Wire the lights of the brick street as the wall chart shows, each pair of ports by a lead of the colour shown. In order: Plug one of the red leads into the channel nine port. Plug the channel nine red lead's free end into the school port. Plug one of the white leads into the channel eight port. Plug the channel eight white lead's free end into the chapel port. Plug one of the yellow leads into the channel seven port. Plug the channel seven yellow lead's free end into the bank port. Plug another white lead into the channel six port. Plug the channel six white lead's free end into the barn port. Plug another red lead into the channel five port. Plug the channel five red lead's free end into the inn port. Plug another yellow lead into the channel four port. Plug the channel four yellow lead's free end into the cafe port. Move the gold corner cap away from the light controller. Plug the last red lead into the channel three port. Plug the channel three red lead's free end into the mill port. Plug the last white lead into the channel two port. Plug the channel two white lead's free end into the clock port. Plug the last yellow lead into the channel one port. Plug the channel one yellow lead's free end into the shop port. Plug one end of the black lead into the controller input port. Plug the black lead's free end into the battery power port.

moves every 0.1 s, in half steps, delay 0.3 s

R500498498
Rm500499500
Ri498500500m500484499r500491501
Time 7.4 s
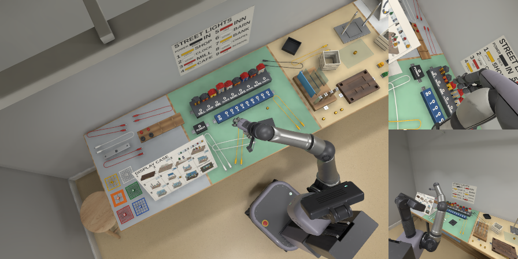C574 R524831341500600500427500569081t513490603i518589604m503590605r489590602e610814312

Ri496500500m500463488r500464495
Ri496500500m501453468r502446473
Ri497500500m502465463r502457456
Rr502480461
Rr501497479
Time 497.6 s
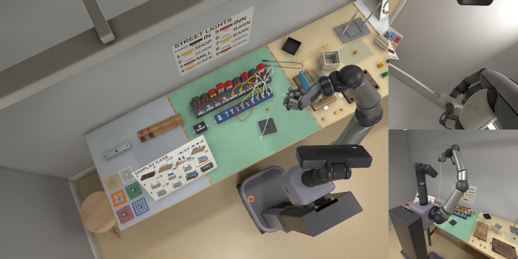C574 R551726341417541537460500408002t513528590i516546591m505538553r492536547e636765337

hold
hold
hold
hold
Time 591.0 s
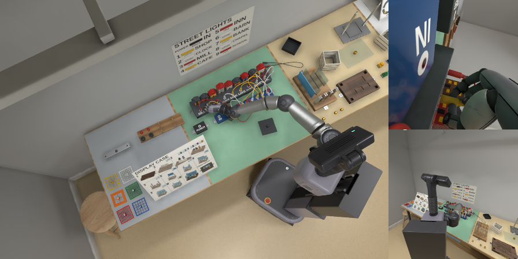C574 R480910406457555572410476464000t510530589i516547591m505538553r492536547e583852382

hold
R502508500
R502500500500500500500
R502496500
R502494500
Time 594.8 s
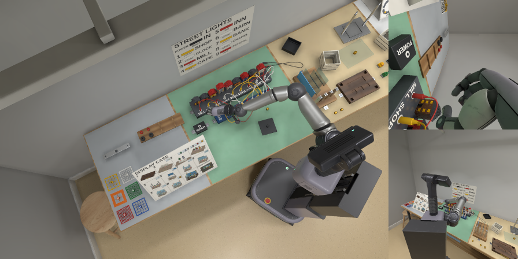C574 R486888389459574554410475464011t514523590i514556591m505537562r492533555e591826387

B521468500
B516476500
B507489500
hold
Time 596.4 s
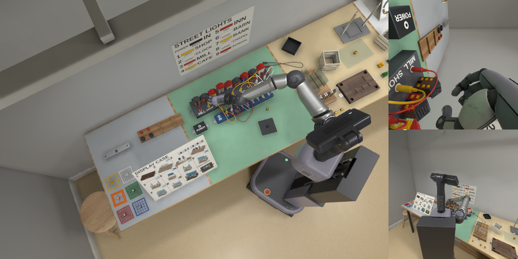C574 R487888406459574554410475465011t514523590i514556591m505537562r492533555e591826403

R564440543455516480500
R574442549447518482500
R579444558445522483500e483374395
R583444568443526485500
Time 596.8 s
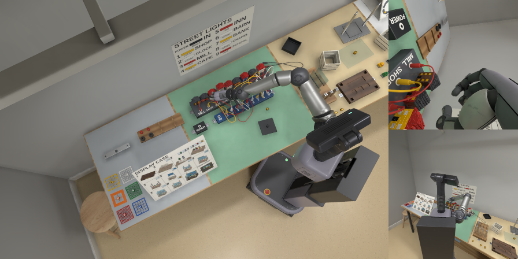C574 R493883410466583545407477472011t514523590i514556591m505537562r492533555e594818402

R587450570441528487500
R591460568439528487500
R593472566436528489500
R593482564438526493500
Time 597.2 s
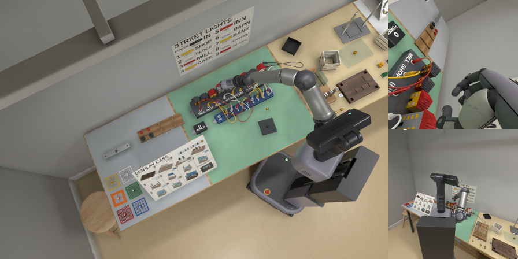C574 R506875419479596519403480489011t514523590i514556591m505537562r492533555e593798389

R593488564438528497500
R593494562438528501500e538526550
R593498562440530503500
R593502562442530507500
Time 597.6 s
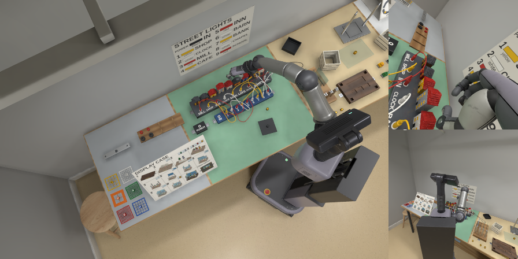C574 R521871429484598487402485511011t514523590i514556591m505537562r492533555e594795387

R593506564448532508500
R599512569456536508500
R605520571468540507500
R609526573480544503500e557516531
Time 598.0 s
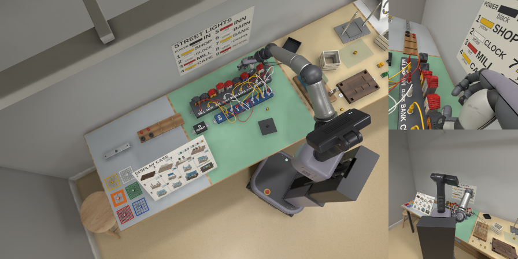C574 R534870438479590461405490529011t514523590i514556591m505537562r492533555e601800395

R613532575490546498500
R615540577496546494500
R615548577500546492500
R615556577502546492500
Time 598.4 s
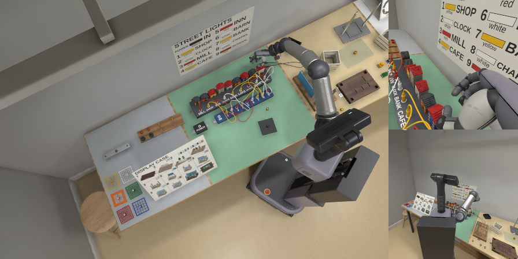C574 R552874451464578450416496554011t514523590i514556591m505537562r492533555e611804403

R613566575502546492500
R609576573502544494500e541548526
R599584565502540496500
R587586558500536498500
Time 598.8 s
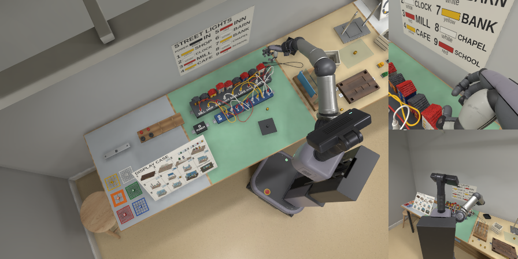C574 R568880464456579458430499572011t514523590i514556591m505537562r492533555e620807406

R566574543500528498500
R547556528500520500500
R525532515
hold
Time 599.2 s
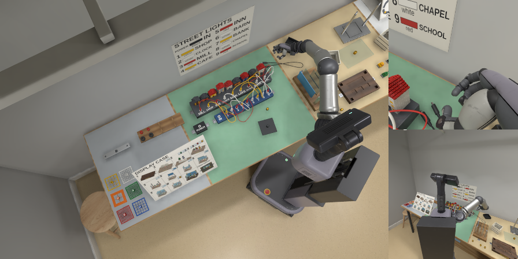C574 R586896477449581471451500587011t514523590i514556591m505537562r492533555e626816411

hold
hold
hold
hold
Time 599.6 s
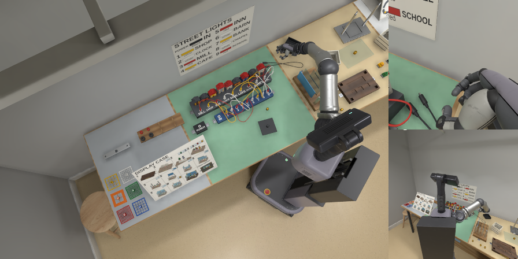C574 R591901480447581474457500590011t514523590i514556591m505537562r492533555e629822413

hold
R498498496
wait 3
R494504494502502498500
R490512490
R481530483500506500500
R473544475500508500500
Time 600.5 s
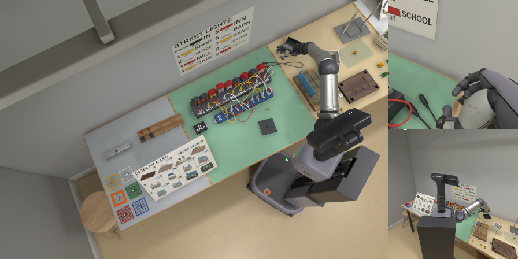C574 R591902480447581474457500590011t514523590i514556591m505537562r492533555e629822413

R467554470500510500500
R465556468500510498500e500520506
R471546473e500518504
R479534479e502518504
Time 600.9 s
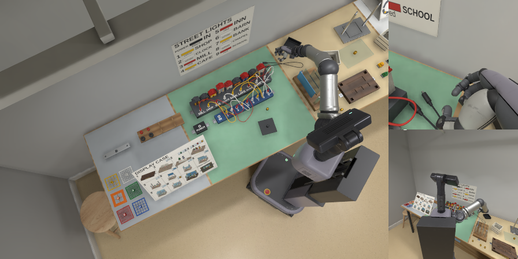C574 R588906478446581476459500591011t514523590i514556591m505537562r492533555e630822413

R489518487502502500500e502510502
Re500506502
R498502496500502500500
hold
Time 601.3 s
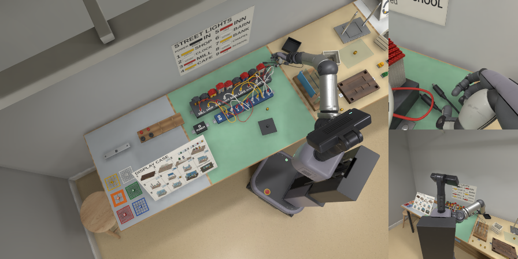C574 R583914474446581478463500593011t514523590i514556591m505537562r492533555e630825414

hold
hold
R496502498
R490506498
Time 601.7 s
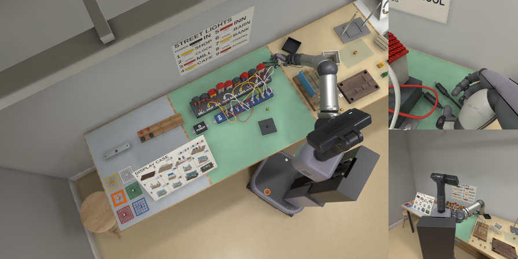C574 R582915473445581479464500593011t514523590i514556591m505537562r492533555e630826414

R480516497
R472524495
R470530495
R470530495
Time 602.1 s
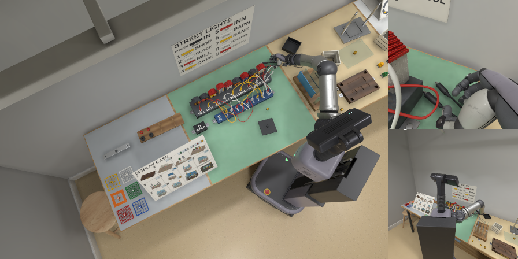C574 R582916473446581479464500593011t514523590i514556591m505537562r492533555e629826414

R474526495
R478522495
R484518495
R488518495500500500500
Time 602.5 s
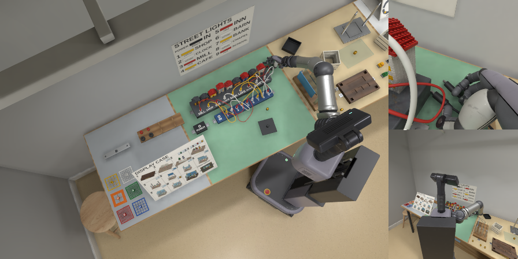C574 R577921473446581479464500593011t514523590i514556591m505537562r492533555e627830415

Rt500505500i500497501
hold
hold
Ri500497501
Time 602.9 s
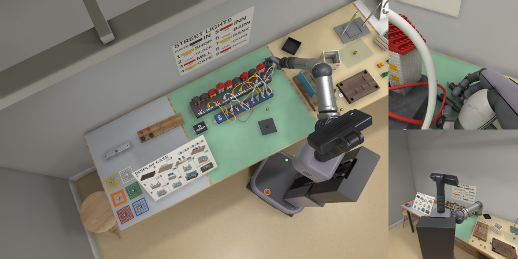C574 R574922472445581480464498593010t514523590i515554590m505537562r492533555e626833415

Rt500502500
Rt500498500
Rt500497500i500498502
Ri499498502
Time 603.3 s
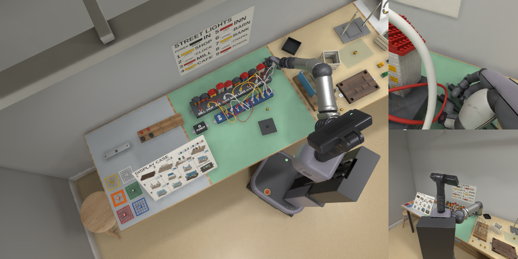C574 R574922473444581481464497593003t515528590i516550590m505537562r492533555e626833415

Rt500498500i499501502
Rt501505499i500500501m500500499
Rm500500498r500501499
Rr500501498
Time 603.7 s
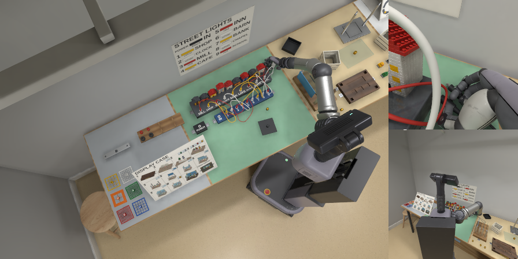C574 R574922472444581481464498593003t514525590i516545589m505537562r492533555e626833415

R504512498t500507497i499499500m500500498
R506508498t500508497i500498500m500500498r500500498
R516498499i500497500
R530484501t500509496i500497500r500500498
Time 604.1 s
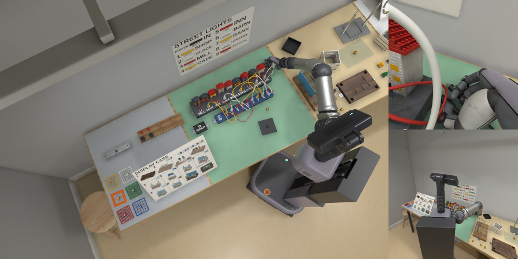C574 R574922472444581480464498593002t515526591i517545589m505537561r492534554e625833415

R542466502
R546450502t500506497i500497499m500500499
R540444502t501504499i501496499
R532454499t500500502i500500502m500500504r500499504
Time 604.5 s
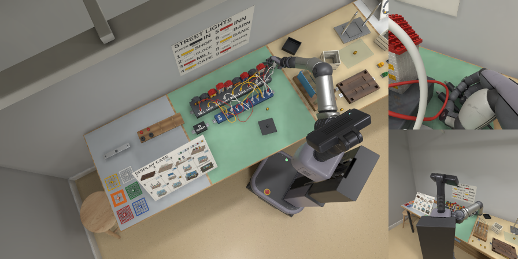C574 R577921473445581479464499593000t515532589i516543589m505537559r492534552e627832415

R518472499t500502502i500498502
Rt499503501i499500501
R502494498t500502499i500498499
Rt501510494i502491494m500500498r500501498
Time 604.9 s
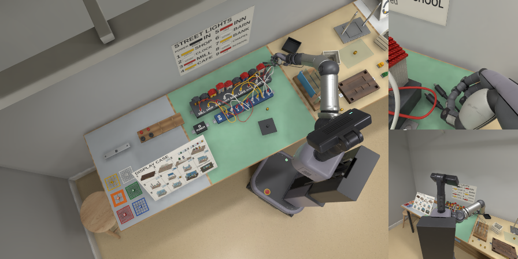C574 R583914473445581479464499593000t515533589i517542590m505536559r492534552e631825414

Rt501505497i501495497m500500497r500500497
Rt500502499i500498499
Rm500500497r500500498
Rt500501499r500500498
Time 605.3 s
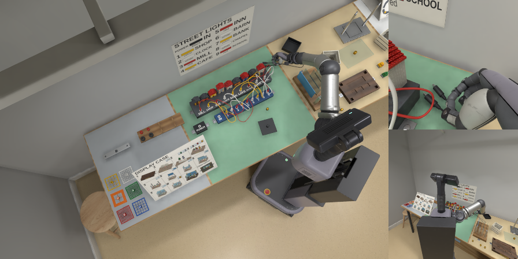C574 R584912473445581479464500593000t514534590i516542591m505536561r492534554e632824413

Rr500501498
R498500500500502498500t500500499i500501499r500501500
R498502502502504496500t500495500i499507500m500500502r500500502
R494506508502510492500t500490501i498513501r500499504
R491512514505516486500t500490501i498512501r500499504
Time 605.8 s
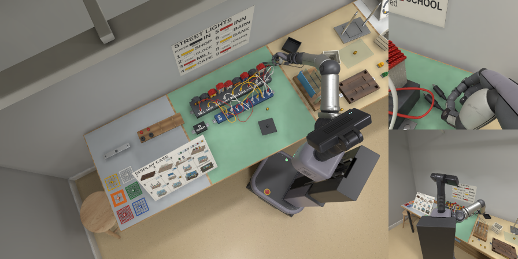C574 R584912473445581479464500593000t514533590i516542591m505537558r492534551e632824413

R487516519505520484500m500500502
R485518521505522482500m500500503
R487514517505520484500i500501500
R491510512503516486500t500500499i500499500
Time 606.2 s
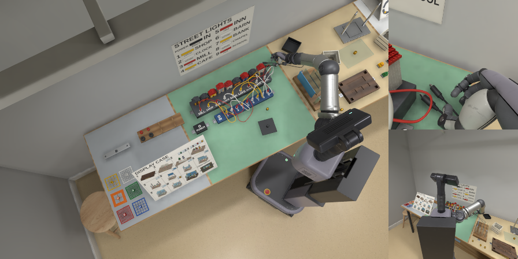C574 R583914475448584484470500595009t514524591i514555592m506537560r492533555e631824413

R496506506i500499500
hold
R498504500
R496506498
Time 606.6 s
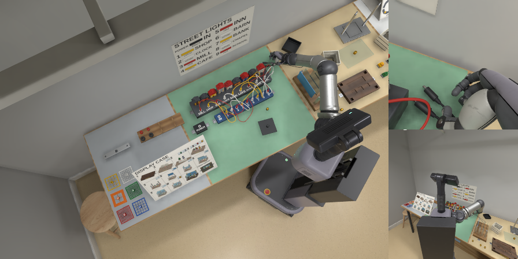C574 R581917479454588491480500598011t514523591i514556592m506536562r492533556e630825414

R494516498
R492524498
R492530498
R494530498
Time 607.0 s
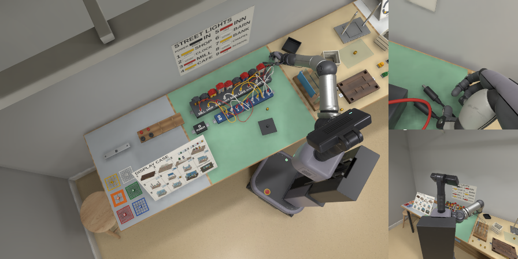C574 R581918479455589491481500598011t514523590i514556592m506536562r492533556e629826414

R496522498
R498516498
hold
R500506498
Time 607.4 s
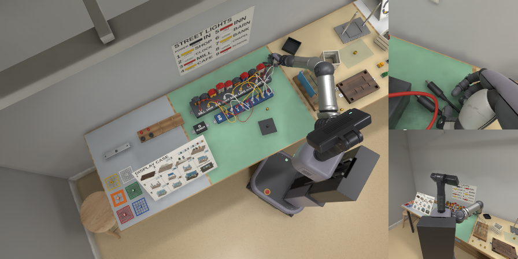C574 R580922479455589491481500598011t514523590i514556592m506536562r492533556e628830415

Rt500499502
Rt500500502i500498500
Rt500503501i500495500
Rt500504501
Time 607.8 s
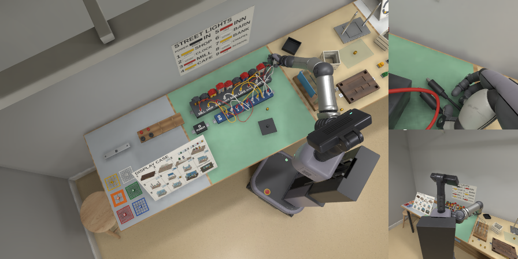C574 R579924479455589492481500598010t514524589i514555591m506536562r492533556e627831415

Ri501495500
Ri501495500
Ri501495500
Rt499503500i500495500
